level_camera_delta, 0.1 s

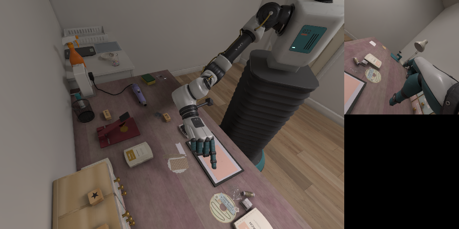R 129 469 263, 8 85 -52, 36 -52 -78, 72, tips 15 -12 123, 16 105 124, 6 44 74, -10 40 67, -21 39 59. Camera 635, 4 71 70, 100 -5 0

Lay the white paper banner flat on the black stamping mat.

R478535538521500502499t500500500i500500500m500500500r500500500l500500500
